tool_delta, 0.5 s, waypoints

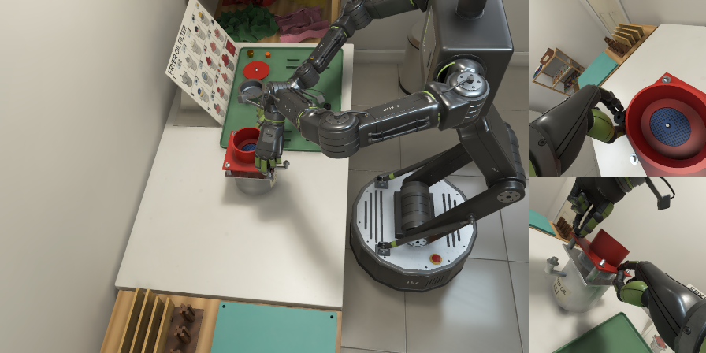R -115 1213 1029, -46 81 -36, -65 -58 -49, 0, tips 33 78 94, 29 110 121, 6 40 64, -10 38 58, -22 38 55. L -103 1163 855, 0 100 0, 32 0 95, 24, tips 16 -29 124, 24 -67 125, 6 -68 124, -10 -40 64, -21 -39 57. Base. Camera 2087, -8 82 57, 100 9 0

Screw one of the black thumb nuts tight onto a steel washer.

R500497503502500500500t501500500i499492503m500499500r500500501l500500500 L499501501500500536480t502474490i498516495m500514495r500499497l501499499 B500500500
